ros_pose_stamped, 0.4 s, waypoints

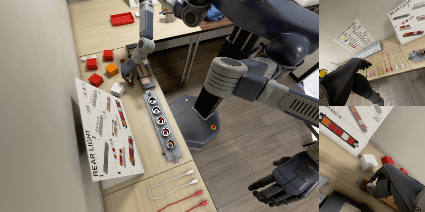R 437 -291 36, 0 0 -100, 96 -29 0, 3, tips 15 34 125, 16 61 126, 6 44 74, -10 40 66, -22 39 60. L 401 437 299, 0 0 -100, -100 0 0, 96, tips 15 12 123, 21 -106 124, 4 -106 125, -13 -107 122, -28 -104 102. Base. Camera 693 272 792, -33 -36 -87, -79 61 4
right_pose: {position: {x: 0.4374, y: -0.2915, z: 0.0361}, orientation: {x: 0.805, y: 0.594, z: 0.000, w: 0.000}}
right_gripper: {position: 0.0027}
right_thumb: {thumb_x: 0.0151, thumb_y: 0.0344, thumb_z: 0.1250}
right_index: {index_x: 0.0158, index_y: 0.0605, index_z: 0.1259}
right_middle: {middle_x: 0.0064, middle_y: 0.0437, middle_z: 0.0743}
right_ring: {ring_x: -0.0101, ring_y: 0.0401, ring_z: 0.0661}
right_little: {little_x: -0.0216, little_y: 0.0389, little_z: 0.0597}
left_pose: {position: {x: 0.4008, y: 0.4374, z: 0.2992}, orientation: {x: 0.707, y: -0.707, z: -0.001, w: 0.000}}
left_gripper: {position: 0.0960}
left_thumb: {thumb_x: 0.0151, thumb_y: 0.0120, thumb_z: 0.1231}
left_index: {index_x: 0.0211, index_y: -0.1057, index_z: 0.1242}
left_middle: {middle_x: 0.0040, middle_y: -0.1062, middle_z: 0.1253}
left_ring: {ring_x: -0.0125, ring_y: -0.1069, ring_z: 0.1215}
left_little: {little_x: -0.0281, little_y: -0.1044, little_z: 0.1022}
base: {forward: 0.0000, left: 0.0000, turn_left: 0.000}

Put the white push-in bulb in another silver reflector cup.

right_pose: {position: {x: 0.4379, y: -0.2902, z: 0.0527}, orientation: {x: 0.804, y: 0.594, z: -0.002, w: -0.001}}
right_gripper: {position: 0.0003}
right_thumb: {thumb_x: 0.0161, thumb_y: 0.0496, thumb_z: 0.1198}
right_index: {index_x: 0.0175, index_y: 0.0464, index_z: 0.1205}
right_middle: {middle_x: 0.0064, middle_y: 0.0437, middle_z: 0.0713}
right_ring: {ring_x: -0.0101, ring_y: 0.0401, ring_z: 0.0631}
right_little: {little_x: -0.0206, little_y: 0.0389, little_z: 0.0567}
left_pose: {position: {x: 0.4008, y: 0.4373, z: 0.2992}, orientation: {x: 0.707, y: -0.707, z: -0.001, w: 0.000}}
base: {forward: 0.0001, left: -0.0002, turn_left: 0.000}
